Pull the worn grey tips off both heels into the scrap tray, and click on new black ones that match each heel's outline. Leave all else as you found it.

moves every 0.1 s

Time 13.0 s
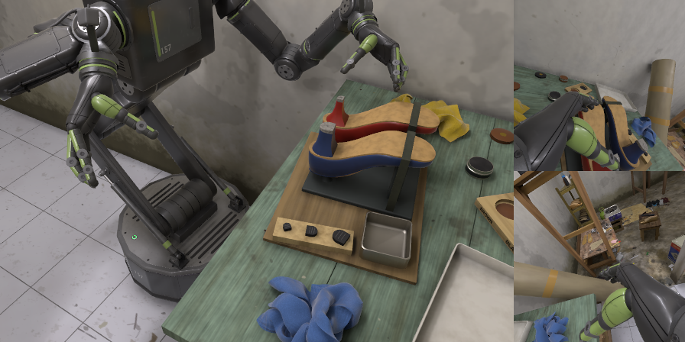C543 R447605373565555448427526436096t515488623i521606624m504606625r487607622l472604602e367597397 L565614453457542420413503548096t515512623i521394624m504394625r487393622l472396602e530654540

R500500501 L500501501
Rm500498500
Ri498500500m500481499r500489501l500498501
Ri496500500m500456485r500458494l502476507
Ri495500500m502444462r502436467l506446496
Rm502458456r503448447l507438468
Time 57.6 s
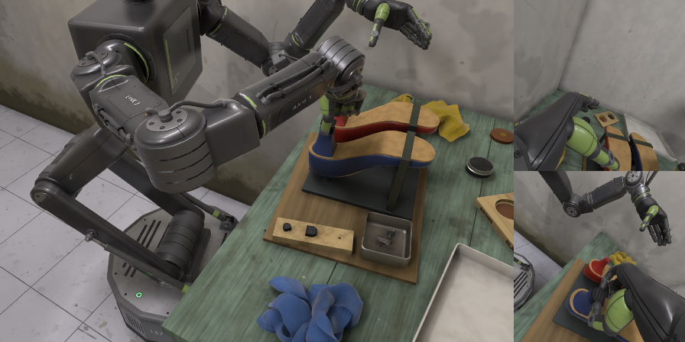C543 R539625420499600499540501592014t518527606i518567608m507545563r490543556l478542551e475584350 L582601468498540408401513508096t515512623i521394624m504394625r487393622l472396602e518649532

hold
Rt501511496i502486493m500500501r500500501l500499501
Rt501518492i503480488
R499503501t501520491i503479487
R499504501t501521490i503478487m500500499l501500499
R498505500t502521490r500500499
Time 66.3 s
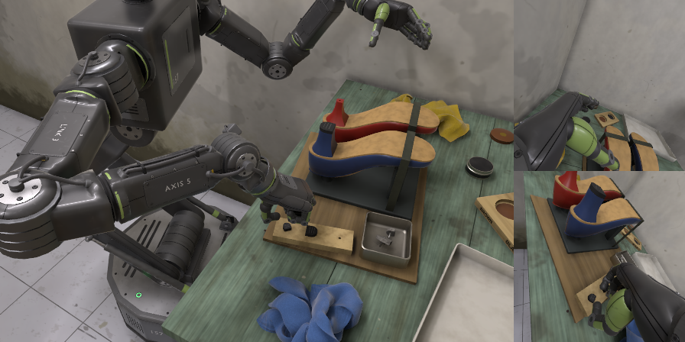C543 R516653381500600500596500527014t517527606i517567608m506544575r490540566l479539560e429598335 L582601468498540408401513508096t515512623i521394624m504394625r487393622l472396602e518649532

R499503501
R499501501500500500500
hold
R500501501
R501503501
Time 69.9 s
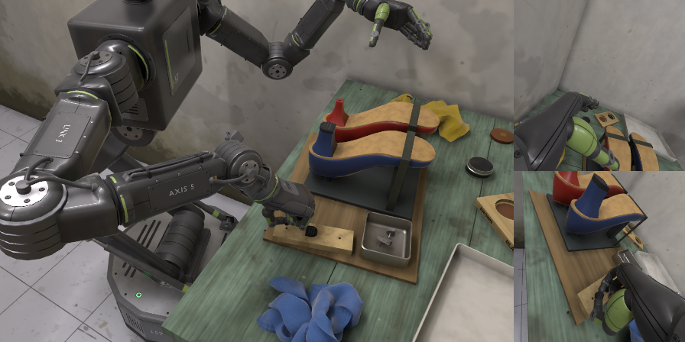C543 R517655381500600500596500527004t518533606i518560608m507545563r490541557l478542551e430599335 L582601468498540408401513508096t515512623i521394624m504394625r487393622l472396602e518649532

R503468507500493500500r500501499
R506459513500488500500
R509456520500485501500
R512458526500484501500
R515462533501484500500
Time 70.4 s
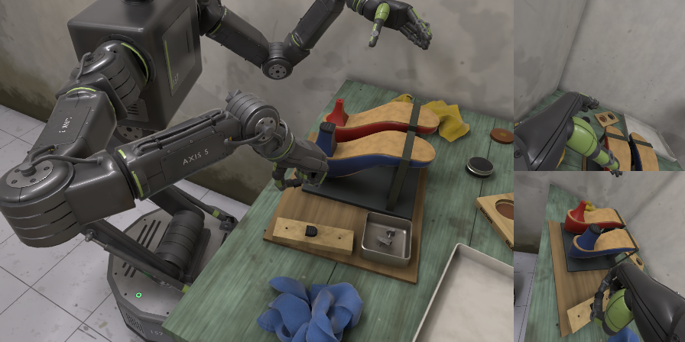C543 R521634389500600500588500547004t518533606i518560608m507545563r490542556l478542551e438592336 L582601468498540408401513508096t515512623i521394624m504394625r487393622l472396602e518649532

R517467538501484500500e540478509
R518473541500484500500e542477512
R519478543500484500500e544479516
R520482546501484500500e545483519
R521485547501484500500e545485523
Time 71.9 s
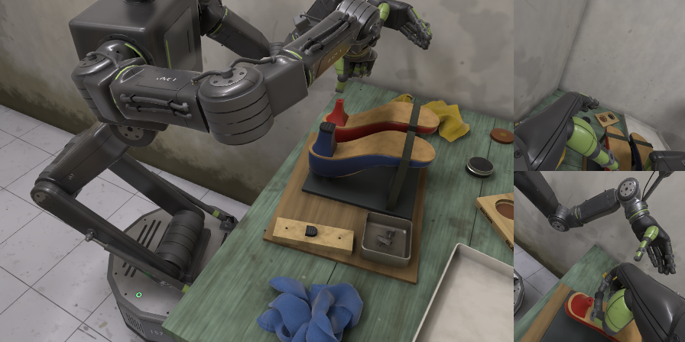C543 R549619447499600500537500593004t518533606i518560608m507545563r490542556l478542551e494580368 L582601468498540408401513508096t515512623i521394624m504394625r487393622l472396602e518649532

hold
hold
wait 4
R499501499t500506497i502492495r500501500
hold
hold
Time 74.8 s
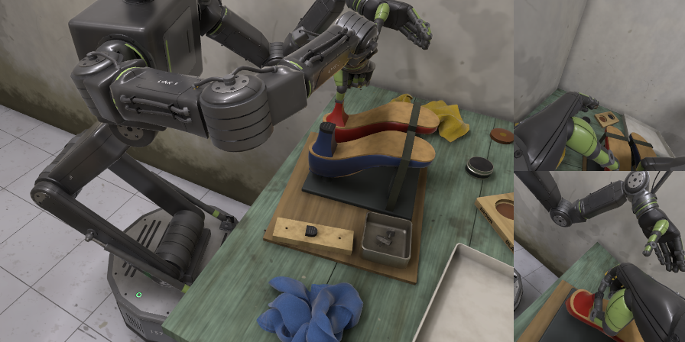C543 R550626447501600500536499593004t518533606i519559608m506545564r490543556l478542551e494583367 L582601468498540408401513508096t515512623i521394624m504394625r487393622l472396602e518649532

R499506500l500500499
R498507499
R498508499
R498508500
R498509500
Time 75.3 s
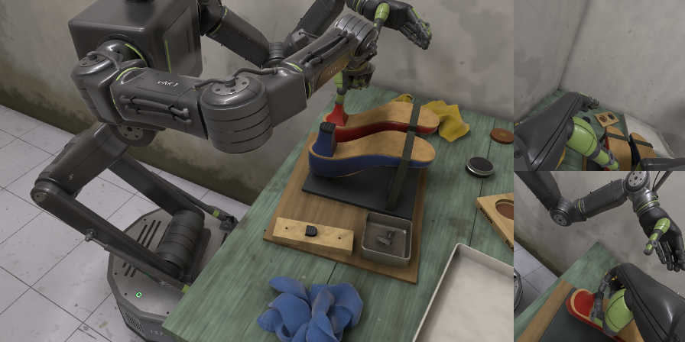C543 R550627447501600501536499593004t517533606i519560607m507545563r490543556l478542551e494583367 L582601468498540408401513508096t515512623i521394624m504394625r487393622l472396602e518649532

hold
hold
R498504500499501501500
R498501500499502501500t502516492i503484490
Rt501505498i501494497
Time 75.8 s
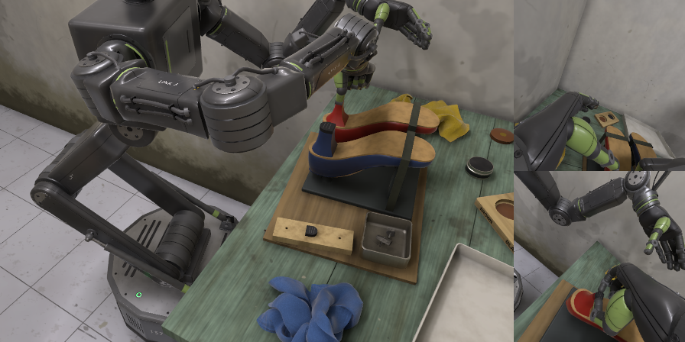C543 R550627447500600500537500593004t517533606i519559608m507545563r490543556l478542551e494583368 L582601468498540408401513508096t515512623i521394624m504394625r487393622l472396602e518649532

R498501500t500499500i500501500
Rt500496500i501503500
Rt500495500i500504500
hold
Rt500499500i499503500m500499503r500499502l500499501
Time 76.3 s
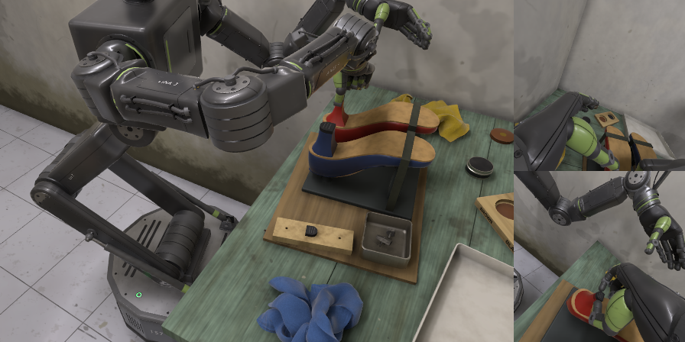C543 R549627447500600500538500593010t518529606i519563608m507545563r490543556l478542551e494583367 L582601468498540408401513508096t515512623i521394624m504394625r487393622l472396602e518649532

Rm500499507r500500504l501498505
R499499499m500498507r500499505l501499504
R499495499m500499507r500499503l501498504
R499491501m500500505r500497504l501499504
R500490506500499500500r500498504l500499504
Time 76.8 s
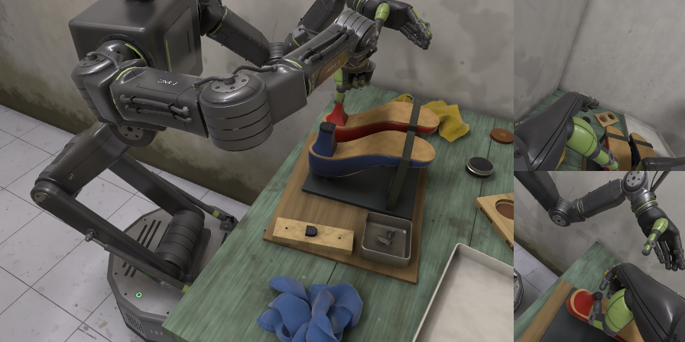C543 R549625447500600500538500593010t518529606i518565608m507543571r490542561l479539555e494582368 L582601468498540408401513508096t515512623i521394624m504394625r487393622l472396602e518649532

R501491511500498500500
R500497510m500500501r500500502
R499502506r500500502l501500501
R499505502
R499505500
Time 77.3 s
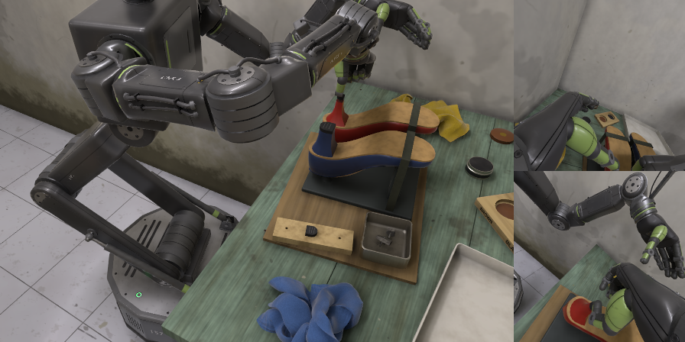C543 R550623451500600500536500593011t518529606i518565608m506543574r490540566l479539559e496581371 L582601468498540408401513508096t515512623i521394624m504394625r487393622l472396602e518649532

R499506500
R499506500
R499506500
R499507500
R499510500t500500501e500500500
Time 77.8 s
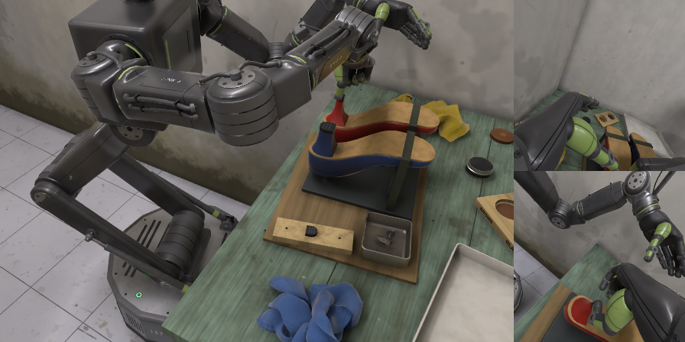C543 R550625451500600500536500593010t518530605i518565608m506543574r490540566l479539559e496582370 L582601468498540408401513508096t515512623i521394624m504394625r487393622l472396602e518649532

R499512500t500499502
R499514501
R499516501
Rt500497504
Rt500496506
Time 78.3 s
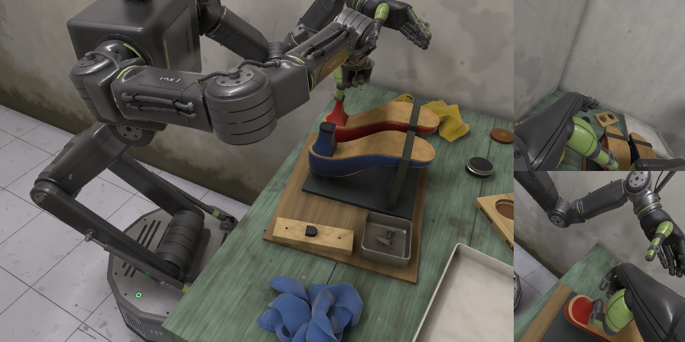C543 R550626451501600500536500593009t517531603i518565608m506543574r490540566l479539559e496582371 L581601468498540408401513508096t515512623i521394624m504394625r487393622l472396602e518649532

hold
Rt500495507
hold
R499516500t501495507
R499517500t501495507
R499518500t501494507
Rt501494506
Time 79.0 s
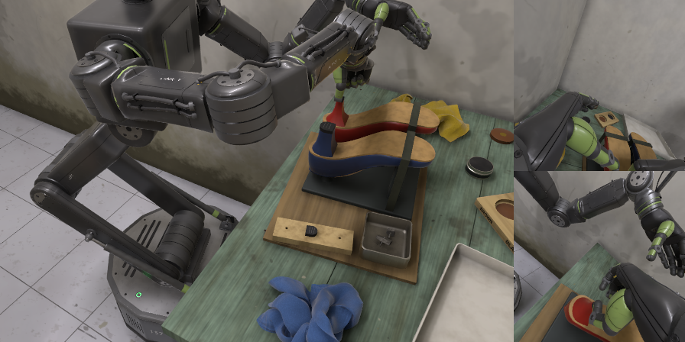C543 R550626451501600500536500593010t517529605i518565608m506543574r490540566l479539559e496582371 L581601468498540408401513508096t515512623i521394624m504394625r487393622l472396602e518649532

R499516500t501495506
hold
Rt501495506
Rt501495507
R499515499
R499512499
R499508499
R499501499
R499493498t501494504
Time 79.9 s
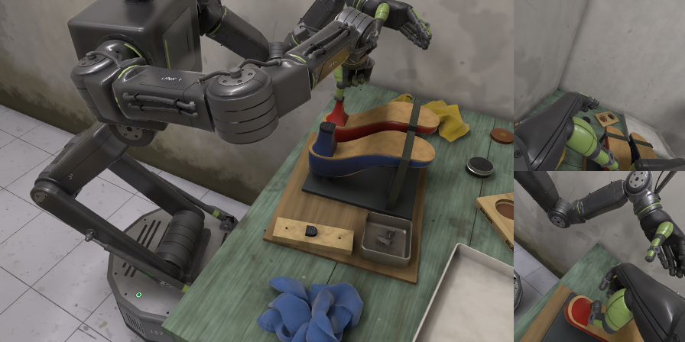C543 R550625451500600499536501593010t518529609i518565608m506543574r490540566l479539559e496582371 L582601468498540408401513508096t515512623i521394624m504394625r487393622l472396602e518649532

R498486495
R498482493t500499499
R498486493t499504496
R498492494t499505495
R499496496
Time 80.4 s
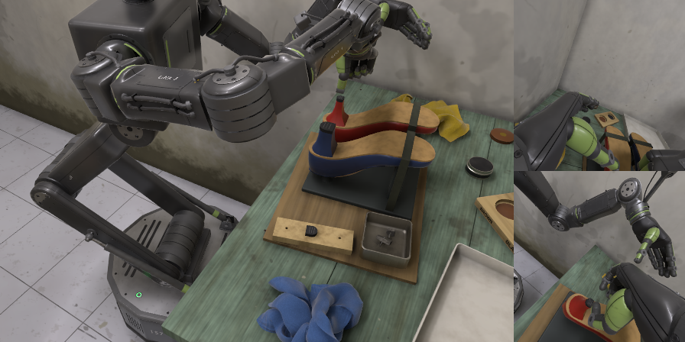C543 R550619448500600500536500593012t518527608i518565608m506543574r490540566l479539559e495580369 L582601468498540408401513508096t515512623i521394624m504394625r487393622l472396602e518649532

hold
hold
hold
R497496499500500499500t499489501i498513500e498494500
R495490498501500497500t497483509i497522513e495491497
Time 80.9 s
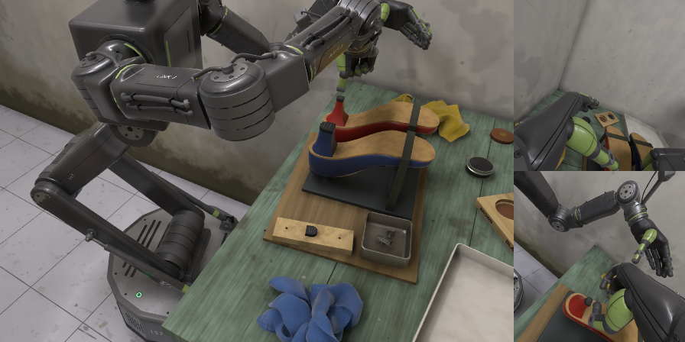C543 R550617448501600500536500593019t517524607i517572608m506543574r490540566l479539559e494579369 L582601468498540408401513508096t515512623i521394624m504394625r487393622l472396602e518649532

R488482496502500493500t498478516i497525518
R479477494503500489500t501481515i499516514
R471475492504500487500t501488509
R467475490505500485500i500501501
R467479490505500486500t499498501i500501500
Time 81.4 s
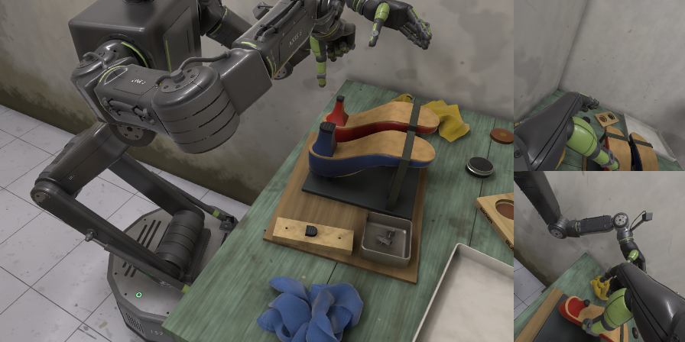C543 R537604444524597507534485593052t517502625i515593626m506543574r490540566l479539559e482575357 L582601468498540408401513508096t515512623i521394624m504394625r487393622l472396602e518649532

R470483491504500488500e470496479
R478488494502500492500e478496486
R487493497t499499500e488497493
R494498499500499499500
hold
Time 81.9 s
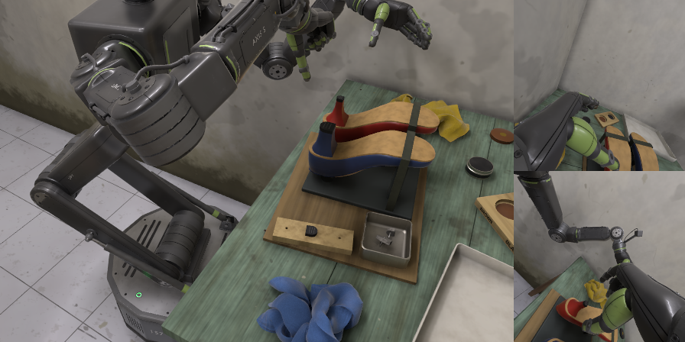C543 R529599442534594509532479593054t515500625i515594625m506543574r490540566l479539559e471573350 L582601468498540408401513508096t515512623i521394624m504394625r487393622l472396602e518649532

hold
hold
hold
hold
R499501501
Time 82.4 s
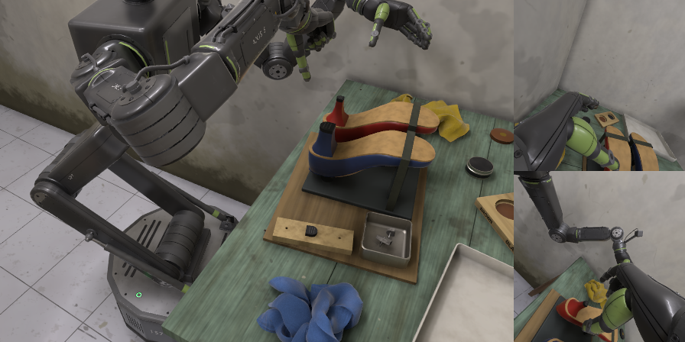C543 R529599442533594509532479593054t515500625i515594625m506543574r490540566l479539559e471574350 L582601468498540408401513508096t515512623i521394624m504394625r487393622l472396602e518649532

hold
hold
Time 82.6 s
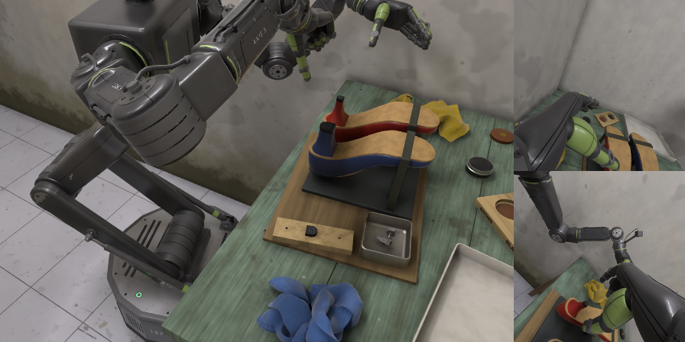C543 R529599442533594509532479593054t515500625i515594625m506543574r490540566l479539559e471574351 L582601468498540408401513508096t515512623i521394624m504394625r487393622l472396602e518649532

hold
hold
hold
hold
hold
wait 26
done
